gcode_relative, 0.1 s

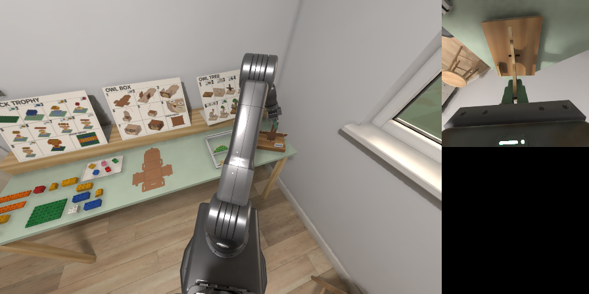R 644 -255 141, -11 -40 -91, 99 -9 -8, 6. Base. Camera -88 7 711, 68 7 -73, 10 -100 0

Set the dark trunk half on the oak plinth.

G91 G1 X0.4 Y0.1 Z-0.7 A0.0 B0.0 C0.0 S0.0
